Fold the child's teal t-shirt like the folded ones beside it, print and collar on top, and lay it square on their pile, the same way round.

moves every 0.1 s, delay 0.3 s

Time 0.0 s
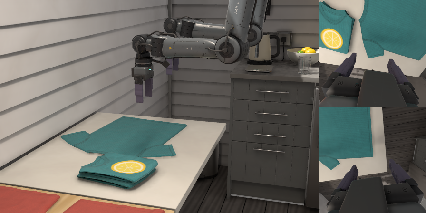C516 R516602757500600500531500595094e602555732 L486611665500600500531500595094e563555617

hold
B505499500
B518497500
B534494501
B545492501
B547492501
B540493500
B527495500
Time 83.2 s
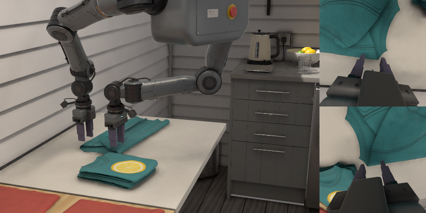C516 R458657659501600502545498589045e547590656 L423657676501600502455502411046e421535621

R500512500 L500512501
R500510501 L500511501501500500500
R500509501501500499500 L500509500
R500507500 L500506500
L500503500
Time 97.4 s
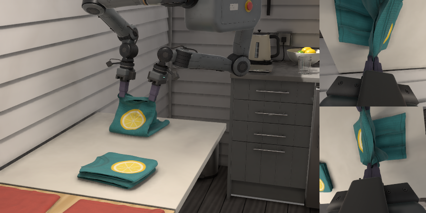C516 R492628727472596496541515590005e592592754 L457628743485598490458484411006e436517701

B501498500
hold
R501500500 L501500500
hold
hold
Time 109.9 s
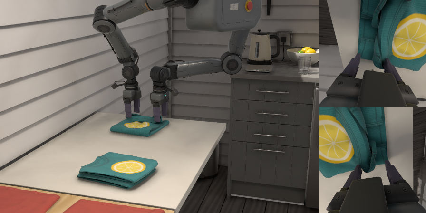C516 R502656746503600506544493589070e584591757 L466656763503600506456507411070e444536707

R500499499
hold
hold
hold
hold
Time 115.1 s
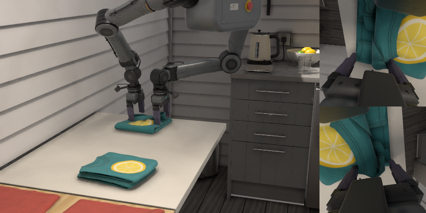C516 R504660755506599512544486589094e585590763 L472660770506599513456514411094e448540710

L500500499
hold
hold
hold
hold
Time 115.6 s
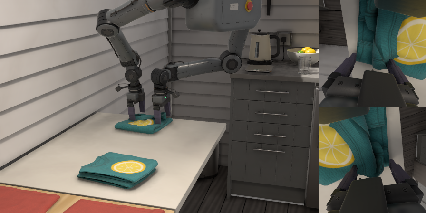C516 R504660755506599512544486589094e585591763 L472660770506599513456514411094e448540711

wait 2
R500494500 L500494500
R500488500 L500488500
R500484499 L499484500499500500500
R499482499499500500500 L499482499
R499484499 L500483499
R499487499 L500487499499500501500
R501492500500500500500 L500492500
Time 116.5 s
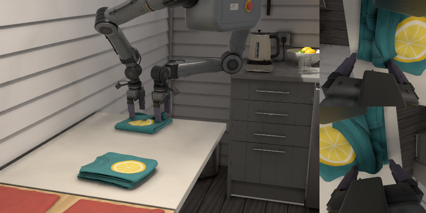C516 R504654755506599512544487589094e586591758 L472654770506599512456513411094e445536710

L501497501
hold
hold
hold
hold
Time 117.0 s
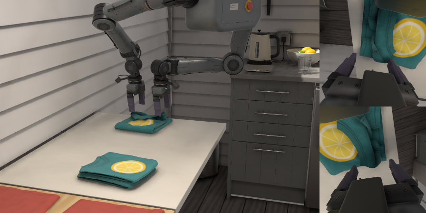C516 R504649755506599511544488589094e587591756 L472649770505599511456512411094e444534709

hold
R497500496500500501460 L498501495500500500460
R495501491499500501460 L495501490499500500460
R493502487498500500460 L493501485499500500460
R492501486 L492501484499500501460
R491501485499500501460 L491502482499500501460
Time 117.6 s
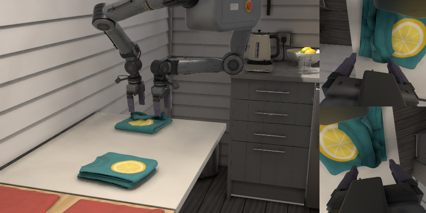C516 R503650753505599511544488589094e586591756 L471650768505599510456511411090e444534708

R492502484499500501460 L491502482498500501460
R492502485498500501460 L492502482498500500460
R491501486498500501460 L492501484499500500468e494495491
R492501488499500501471 L493501486499500501500
R495501490 L495500489499500501500
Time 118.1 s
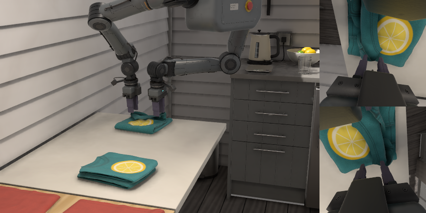C516 R499650745504600508544491589029e582590754 L467651758504600508456509411018e440533702

R498500494 L498501493
R499500498499500500500
L500500500
hold
R501501500
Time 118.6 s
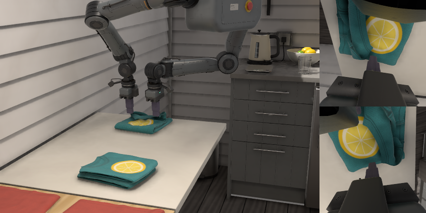C516 R496651740503600507544493589000e579590754 L464651753503600506456507411000e438532699

R502503502 L500503500
R502506505 L500507499
R503509506e499499508 L500509498
R503510506 L500510499
R502511506 L500511499
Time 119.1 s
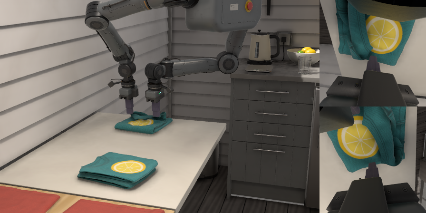C516 R497652741503600506544493589000e580590754 L464652753503600506456507411000e439532699

R503512506 L501512498
R502512503 L500512499
R501512501 L500512500
R500511501 L500511500
R500510501 L500510500
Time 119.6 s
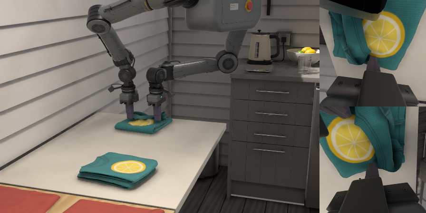C516 R498658744503600506544493589000e579589759 L464658752503600506456507411000e440536700

R500509500 L500509500
R500508500 L500508499
hold
R501502500
L500501500
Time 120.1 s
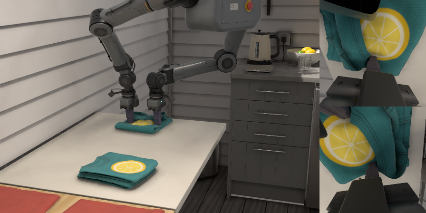C516 R498664744503600506544493589000e578589761 L464664752503600506456507411000e442540701

L500501500
hold
R501502500500500500540 L500500499500500500540
R501501500501500500540 L500500500501500500540
R501501500502500499540 L500500500502500499540
R501501500502500498540 L500500499502500499540
R501500500502500499540 L500500500502500499540
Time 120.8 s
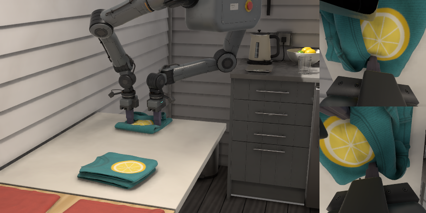C516 R498663744503600507544493589000e578589762 L464664752503600507456508411000e442540700

R501500500501500499540 L500500500501500499533
R501501500500500499540
R500501499500500500536
hold
hold
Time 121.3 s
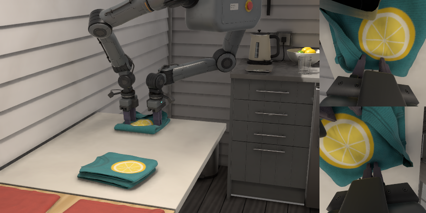C516 R498663745505599510544489589023e577589762 L464663753505599510456511411044e441540698

hold
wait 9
R501502498500500500540 L500501499500500500540
R501501498500500500540 L500501499500500500540
R501501499500500499540 L500501499500500500540
R501501499499500499540 L500501498500500500540
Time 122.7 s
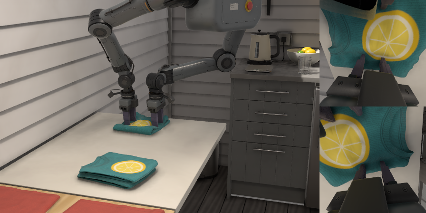C516 R498663745504599510544489589044e578589762 L464663753505599510456511411045e441540698

R500501498499499500540 L500501498500500500540
R501502498500499500531 L500501498500500500528
hold
hold
hold
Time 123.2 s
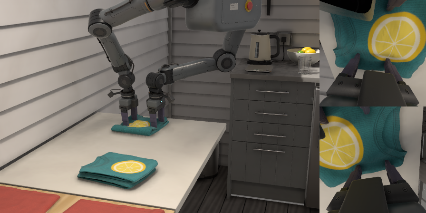C516 R498663745504600509544490589084e578589762 L464663753505599510456511411087e441539698

R501502498
hold
R501501498 L500501498
hold
L500501499
R501501498
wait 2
R501490499 L500489499
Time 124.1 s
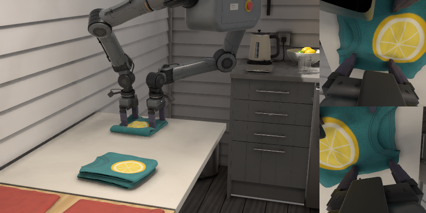C516 R498662745504600509544490589094e578589761 L464663753504599509456510411094e441539698

R501479499 L500478499
R501479499 L500478502500500500500
R502483501499500500500 L502483506499500501500
R503480502498500501500 L503481509498500501500e500488511
R503477502498500501500 L503476510498500501500e500484513
R502484503498500501500 L502483510497500501500e502490512
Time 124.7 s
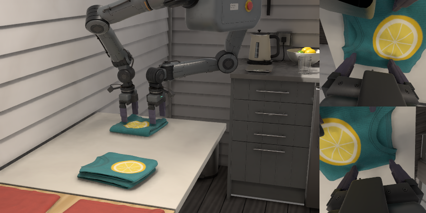C516 R498655744504600509544490590094e581590757 L464655753504599509456510411094e439534697

R503495503498500501500 L503495511497500501500e506499514
R505500503498500501500 L504500512497500501500e508502516
R504501503498500501500 L504500511498500501500e508500516
R503501503498500501500 L503500510498500501500e508501514
R503500502498500501500 L502500510498500501500
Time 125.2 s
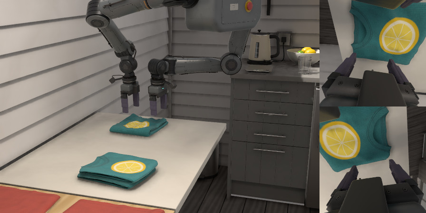C516 R500647746502600505544495590094e585591751 L466648758502600505456505410094e441530705

R503500502498500501500 L503501509498500501500
L502501506498500501500
R501500501499500500500 L501500503
R500500500
hold
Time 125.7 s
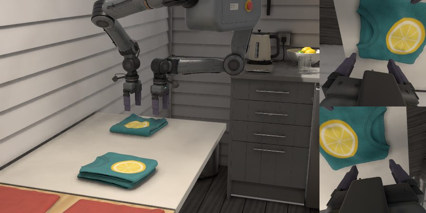C516 R502648747500600501544499590094e587591750 L467648764500600501456501410094e445531711

hold
R499503501500501500468 L499504501500500500468
R499507501 L498507501
R499509502 L499509501
R499511501 L499511500
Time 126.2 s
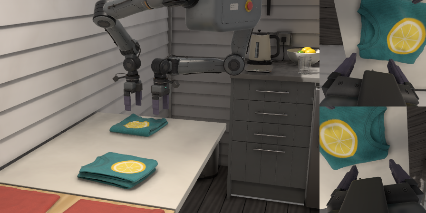C516 R502648747500600500544500590094e587591750 L467648764500600500456500410094e445531712

R499512501499499501500 L498512500499500501500
R499512501 L498513500
R500513501 L499513501
R499514501499500500500 L499513500
R499513500 L498513501
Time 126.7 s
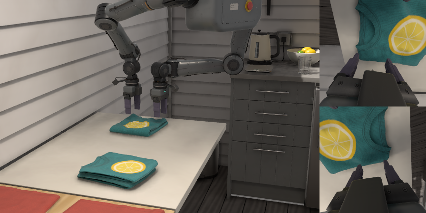C516 R501653748499600499544501590062e587591755 L466653765499600499456499410064e448535714

R500513500 L499513500499500500500
R501512500 L501512500
R500511501499500501500e497499510 L501511500
R500509500 L500510499
R500508500 L499508500500500501500
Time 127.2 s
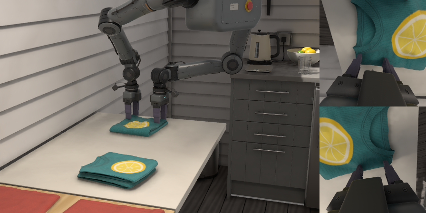C516 R501661748500600499544501590062e586591759 L466661765499600498456498410062e451540715

L500505500
hold
hold
R501503500
R501503500500500500490 L500502499500500500490
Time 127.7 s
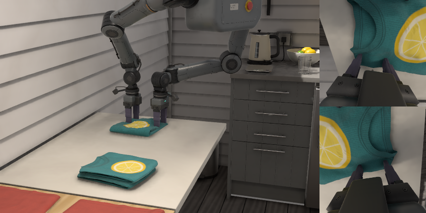C516 R501664748499600498544503590062e585591762 L466664765498600498456498410062e453542716

R501502500500500500490 L500502499500500500490
R501502500500500500490 L500502499500500500490
hold
L500502499500500500490
R501503500500500499490 L501502499500500500490
R501503500500500499490 L501502499500500500490
R502502499500500500503 L500502499500500499490
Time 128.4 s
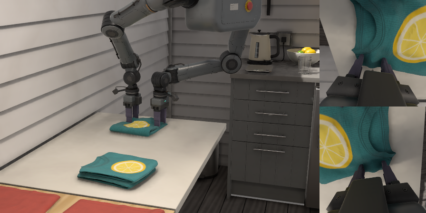C516 R501664748498600498544503590052e585591762 L466664765498600498456498410052e453542716

hold
R502503500 L501502499500500500503
hold
hold
hold
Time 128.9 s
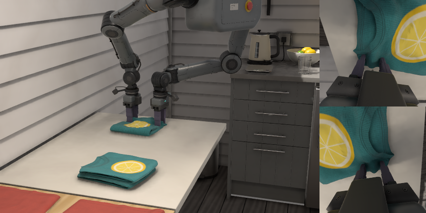C516 R501664748498600498544503590046e585591762 L466664765499600498456498410043e452542716

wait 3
R502503499500500499490 L501502499499500500490
R502503499500500499490 L501502499499500500490
R502502500500500500490 L501502499500500500490
hold
R502503500500500499490 L500502499500500500490
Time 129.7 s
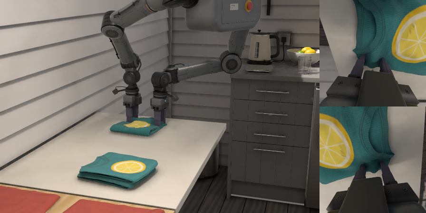C516 R501664748499600498544502590046e585591762 L466664765498600498455497411046e453542716

R502503500500500499490 L500502499500500500490
R502503499500500500490 L500502499500500500490
hold
R502503500500500499503
hold
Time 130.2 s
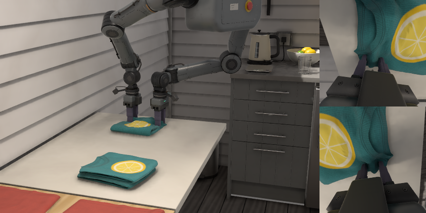C516 R501664749498600498544503590028e585591762 L466664765498600498455497411036e453542716

hold
hold
hold
L501502499500500499503
hold
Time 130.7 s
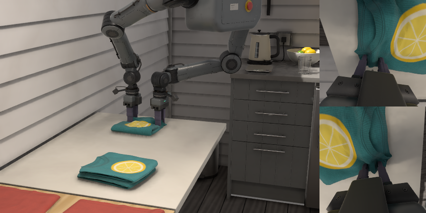C516 R500664749498600498544502590030e585591762 L466664765498600498455497411027e453542716

hold
hold
hold
hold
hold
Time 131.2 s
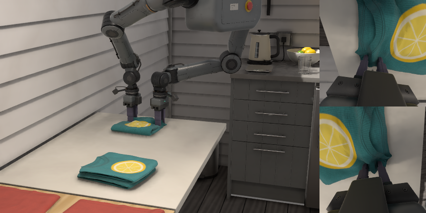C516 R500664749498600498544502590030e585591762 L466664765499600498455498411030e453542716

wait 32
R502503499500500500490 L500502498500499500490
R502503499500500500490 L500502498500499500490
R502503500500500499490 L500503499500500500490
hold
R503503499500500499490 L501502498500500500490
R503504499500500499490 L501502499500500500490
R503504500500500499490 L501503499500500500490
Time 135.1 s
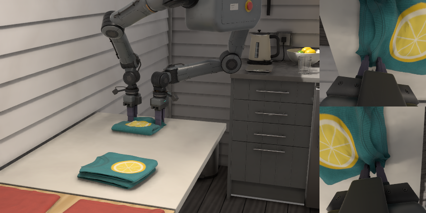C516 R500664749498600498544502590022e585591762 L466664765499600498456498410021e453542716

L501503499500500500491
L501503499500500500493
L501503499500500500494
L501503499500500500495
L501503499500500500495
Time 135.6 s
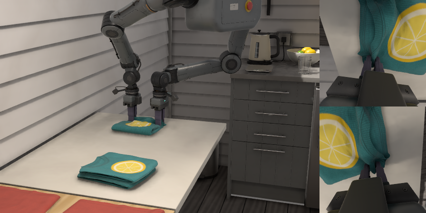C516 R500664749498600498544502590022e585591762 L466664765499600498456497410010e453542716

R504504499500500499492 L501504500500500500495
R504504500500500499492 L501504500
R504504500500500499493
R504504500500500499493
R504505500500500499494
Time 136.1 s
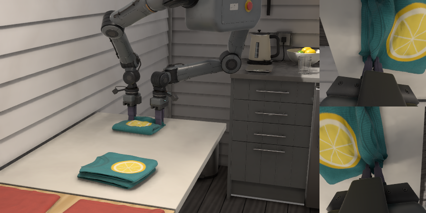C516 R500664749498600498544503590012e585591762 L466664765499600497456497410009e453542716

hold
R504504500
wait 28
R503499499 L501499499
R502494499 L501493499
R501491498 L500490498
R500488498 L499488498
R499487497 L498486498
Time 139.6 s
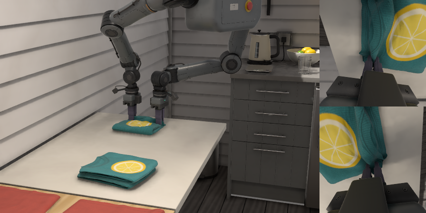C516 R500662748499600498545502589012e585591761 L466662765499600497456497410008e452541715

R499486497 L498486498
R499485497 L498485497e493487498
R498484496 L497485495
R497484495 L497484495
R497485494 L497485495
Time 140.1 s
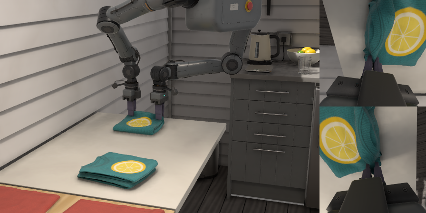C516 R500655747499600498544502590012e585591755 L465655763499600498456497410008e448536713

R499491496 L498490497
hold
hold
hold
hold
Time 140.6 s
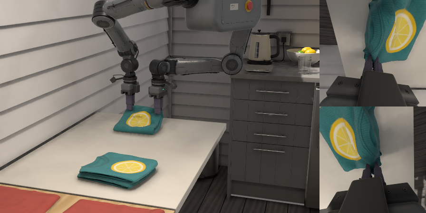C516 R499649745499600498545502589012e585591750 L464649761499600498456497410008e444531711

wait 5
R500499500 L500499500
R500495500e499495499 L500495500e500495500
R500489500e499488500 L499489500e500488500
R499483500e499482500 L499483500e500482500
R500478500e500480497 L499478500e499479499
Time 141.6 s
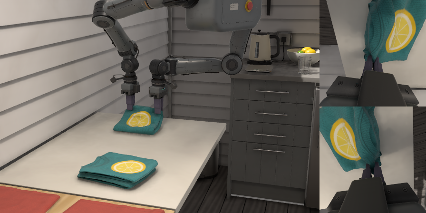C516 R499648745499600498544502590012e585590750 L464648761499600498456497410008e444530711

R500474500e500480495 L500475500e498477499
R500477500500499500500e500480497 L500477500e499478500
R500480500e500480499 L500480500e500480500
R501482500e500480501 L500482500e501481500
R501481500e500480501 L500481500e501481500
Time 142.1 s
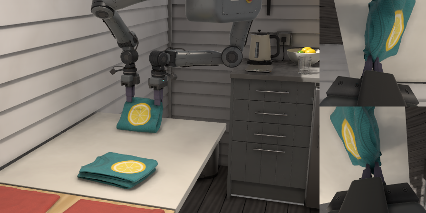C516 R499636745499600498544502590012e584580749 L464636761499600498456497410008e444519710

R500481500e500480501 L500481500e500480500
R500480500e500480500 L500480500e500480500
R500479500e500480499 L500479500e500479500
R500480500e500480500 L500480500e500480500
R500481500e500480501 L500481500e500480500
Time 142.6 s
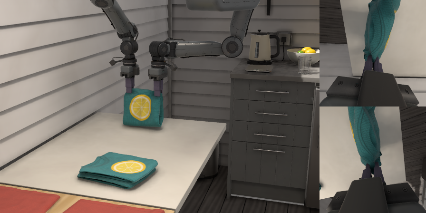C516 R499625745499600498544502590012e584569749 L464625761499600498456497410008e444508710

R500481500e500480501 L500481500e501480501
R500481500e500480500 L499481501e500480501
R500484500e500481502 L499484501e501482500
R500489500e500483505 L500489500e502487501
R501495500e500490504 Le501493501
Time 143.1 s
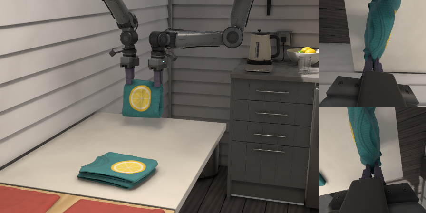C516 R499614745499600498544502590012e584558749 L464614761499600498456497410008e444497710

hold
hold
hold
R499499500
hold
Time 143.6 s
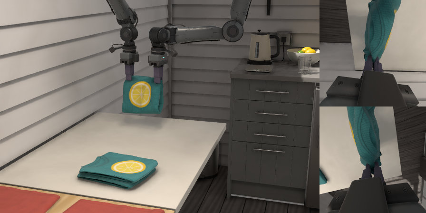C516 R499612745499600498544502590012e584553751 L464612761499600498456497410008e444494711

hold
hold
hold
hold
hold
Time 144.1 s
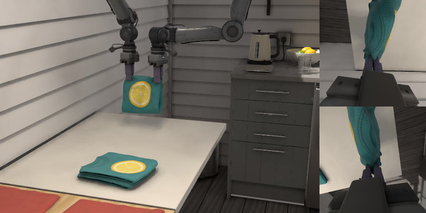C516 R499611745499600498544502590012e584553751 L464611761499600498456497410008e444494711

hold
hold
hold
hold
hold
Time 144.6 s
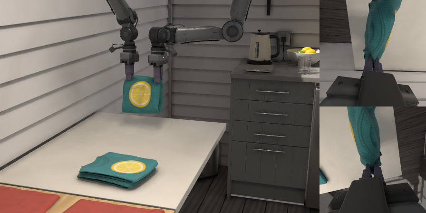C516 R499611745499600498544502590012e584553751 L464611761499600498456497410008e444494711

R504500501500498500500 L502499498500498500500
R508500502500495500500 L505499496500495501500
R511500503500493500500 L507500494500493501500
R512499503500492500500 L508500493500493500500
R512499503500492500500 L508500493500492500500
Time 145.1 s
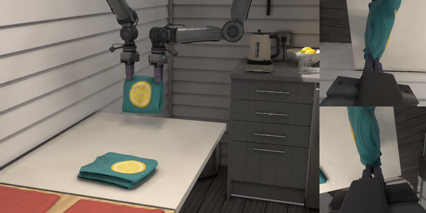C516 R501611745499600498541502591012e586554750 L465611761499600498459497409008e444494710

R513500503501491500500 L509499492500491500500
R514500504501490499500 L510499492500490500500
R514499504500489500500 L511500492500490500500
R514499504500489500500 L511500491500490500500
R515500505500489500500 L513500490500489500500
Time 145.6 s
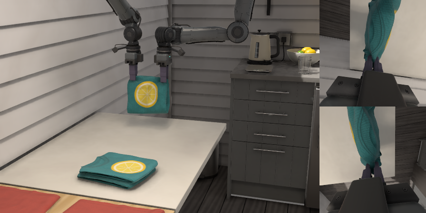C516 R508611747499600499526502597012e591554748 L470611756499600498474498403008e443496707

R515500504500488500500 L513499490501488500500
R515499505501488500500 L513499490500488500500
R516499505501488499500 L514500489500488500500
R516500505500488499500 L516500490500488500500
R515500504500487500500e513500494 L516499489500487500500
